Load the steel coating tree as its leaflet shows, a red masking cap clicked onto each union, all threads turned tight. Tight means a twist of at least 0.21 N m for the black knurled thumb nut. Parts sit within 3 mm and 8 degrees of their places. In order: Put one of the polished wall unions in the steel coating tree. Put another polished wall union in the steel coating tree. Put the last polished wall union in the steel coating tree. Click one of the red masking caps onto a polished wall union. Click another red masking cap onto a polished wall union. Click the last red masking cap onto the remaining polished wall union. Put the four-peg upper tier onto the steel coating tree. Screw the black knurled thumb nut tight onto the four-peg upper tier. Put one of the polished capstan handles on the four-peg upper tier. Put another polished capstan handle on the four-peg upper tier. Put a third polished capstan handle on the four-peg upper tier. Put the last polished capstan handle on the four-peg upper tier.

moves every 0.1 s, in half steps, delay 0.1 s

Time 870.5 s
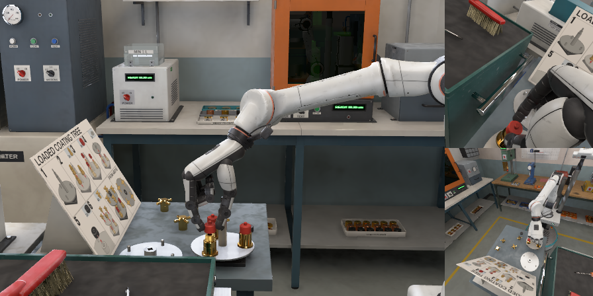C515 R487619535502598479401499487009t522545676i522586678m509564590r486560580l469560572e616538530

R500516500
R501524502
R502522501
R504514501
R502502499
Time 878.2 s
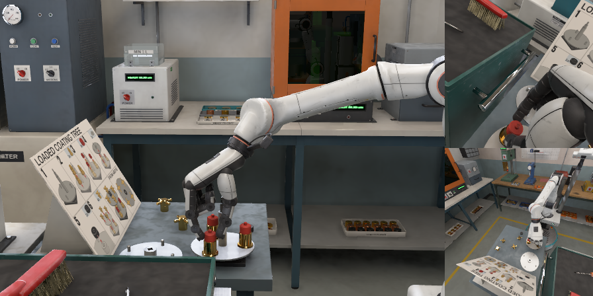C515 R487624535503598480401500487012t521543676i522589678m510564589r486561579l469559572e614539531

R501478504t500492500i499510499m500499506r500498505l500498505
R498464509500502500500t500491500i499511499l500498504
R492458515498510501500i499508500m499498511r500497510l501498508
R486460516496520499500m499499510l501499505
R481468515494528500500m499500508r500500505l501500503
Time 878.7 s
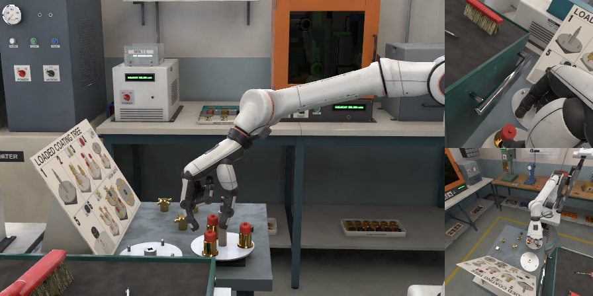C515 R486618537502598479401500490026t521534676i521600678m509562596r486558586l469557577e615538531

R479478514494532500500m500500503r500500503l500500502
R479486514494534502500m500500503r500500503l500500502
R478490516494534502500l500500502
R479496514493534504500m500501502r500500502l501500502
R477500515493534504500
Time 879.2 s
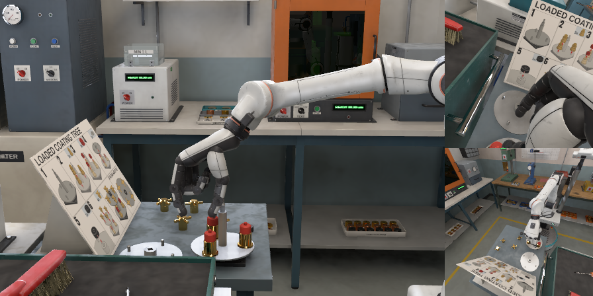C515 R480612541495596473402500519027t521533676i521601678m509561605r486558593l469556582e615538530

R479504514495534504500l501499502
R478508512497534503500
R480514512495536504500
R482516511495536504500
R484518511497534505500
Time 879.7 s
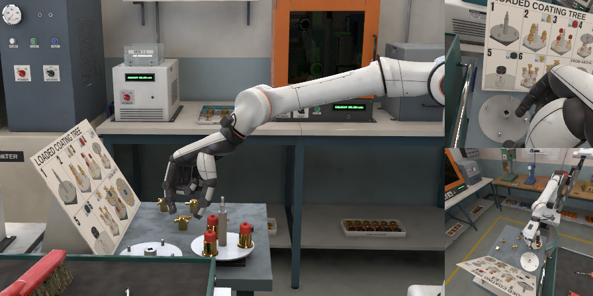C515 R473614544483594469414501550027t521533676i521601678m509562605r486558594l470555585e614539529

R484518511497534505500
R486522508497534505500
R486522508497534505500
R486522508498536507500
R486524508498534507500
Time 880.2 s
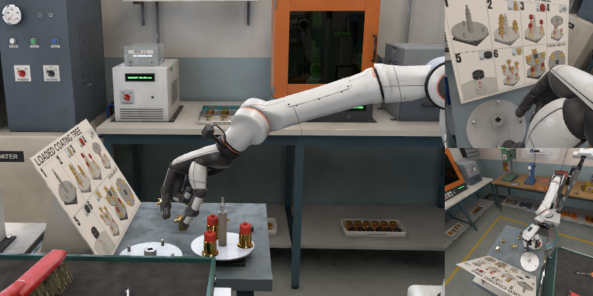C515 R467620547470591472434501575027t521533676i521601678m509562605r486558594l470555585e611539528

R484526509498530507500
R484526509499524504500
R489516507501514502500
hold
hold
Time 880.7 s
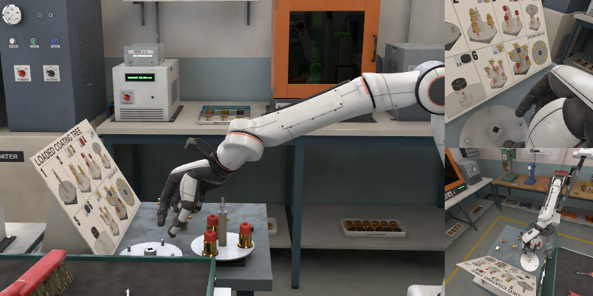C515 R462626549460589479454500589027t521533676i521601678m509562605r486558594l470555585e606541527

hold
R493508498
R482520495
R473530491
R470536489
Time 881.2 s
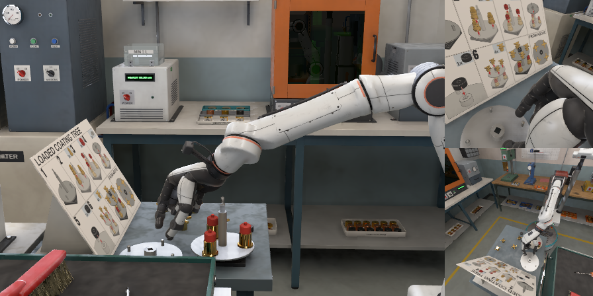C515 R460628549460589479454500589027t521533676i521601678m509562605r486558594l470555585e603542527

R473538491
R479538491
R486530494
R493520496
R498508499
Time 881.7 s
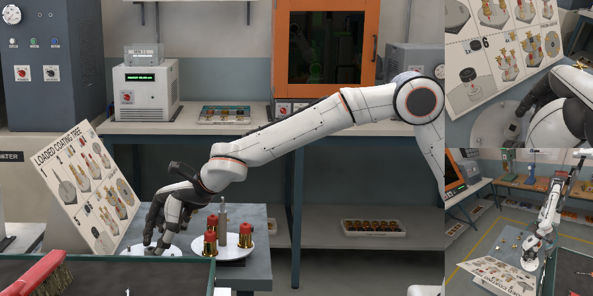C515 R453638546460589479454500589027t521533676i521601678m509562605r486558594l470555585e594547527

hold
hold
Rt500504500i500495500
hold
Ri500494500
Rt500504500i500494500
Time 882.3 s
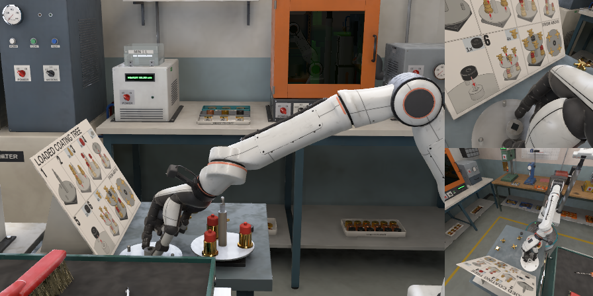C515 R452639546460589479454500589023t522535676i522597678m509562605r486558594l470555585e594547527

Ri500494500
Rt500504500i500494500
Rt499504500i500494500
Rt499504500i499499499
Rt500504500
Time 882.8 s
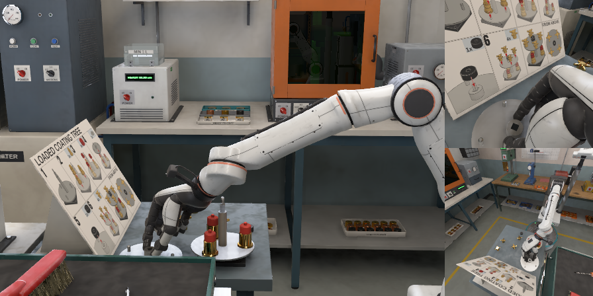C515 R452639546459589479454500589015t522540676i522590679m509562606r486558594l470555585e594547527

Rt500504500i500500499
Rt500504499i501495499
Rt501514496i503483496m500500496r500500497l500501497
Rt502525492i505472491m500499495r500500496l501500496
Rt502529490i505470489m500500495r500500496l501501496
R502488499t502530490i505470489m500500495r500500496l501501496
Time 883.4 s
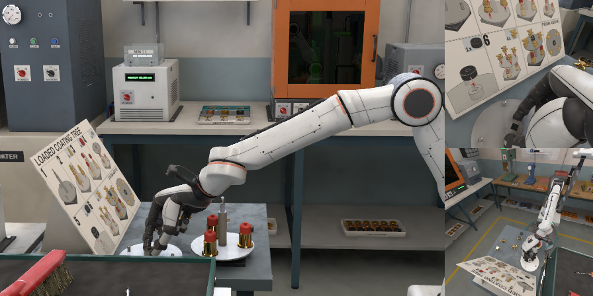C515 R452639546460589479454500589010t523543676i523588678m509562602r486557591l470556582e594547527

R502470499m500500496r500500496l501501496
R510444499501504502500i503470488m500500496r499500496l500501497
R525422499501508502500m500500496r499501496l500501497
R537410500500514500500t507529490m500500496r500501496l500501497
R544406501500518500500t506530490i505471489m500500496r500501496l500501497
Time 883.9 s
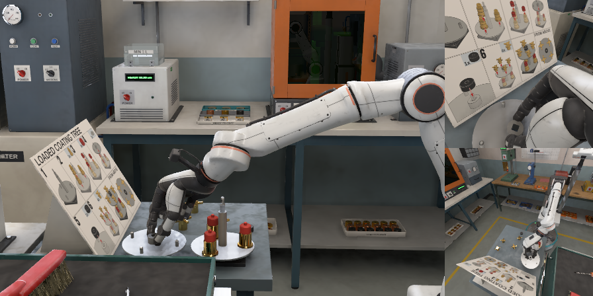C515 R456628546458589481458499591010t520543676i522588678m509562595r486558585l470558576e598545526

R547404498500518500500m500500496r500501496l500501497
R551406497499520498500
R553410498499520498500m500501497r499502498l500501499
R558412499500520500500
R564424499500520500500
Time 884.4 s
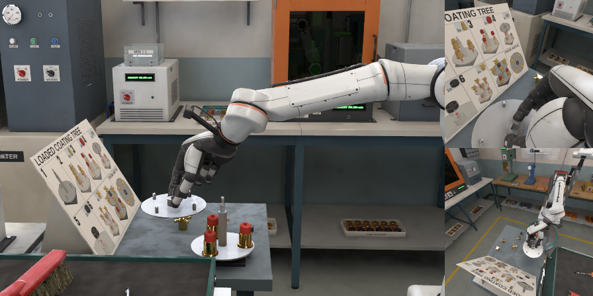C515 R469605546455589489476500597011t521543676i522588678m509563590r486560580l469559572e611539523

R570440499499518498500
R574462498499516498500
R574482498499516498500
R572500499499514498500
R566508499499510498500
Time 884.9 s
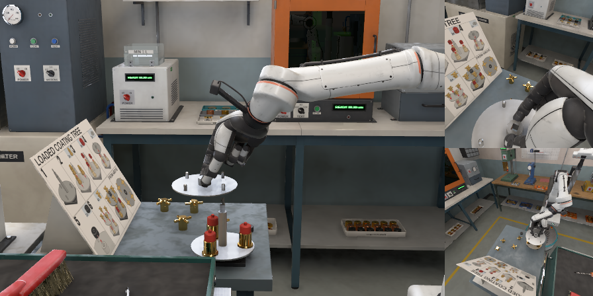C515 R487595546454589496492500600011t521543676i522588678m509563589r485560580l469560572e626536523

R550514501499506498500
R530520502499504498500
R513518501
R504508501
hold
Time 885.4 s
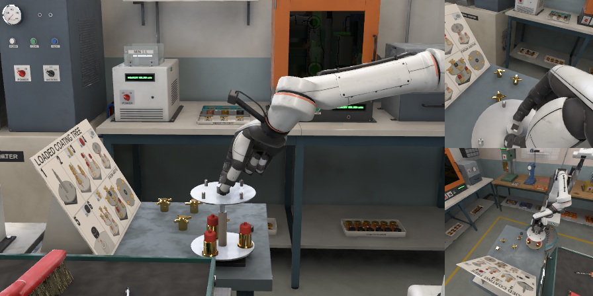C515 R496600546454589498496500600011t521543676i522588678m509563589r485560580l469560572e634535523

hold
hold
R502504501
R501512502
R501518502
R502518499
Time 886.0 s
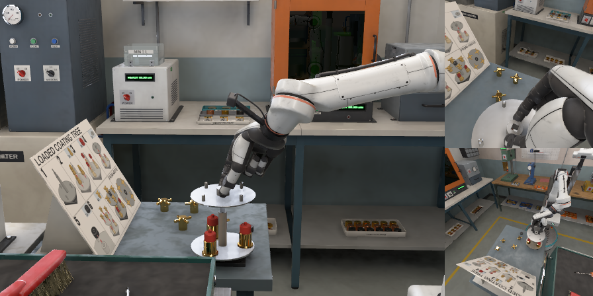C515 R496601546455589498496500600011t521543676i522588678m509563589r485560580l469560572e633535523

R504518499
R504516501
R502516501
R502516501
R502512501
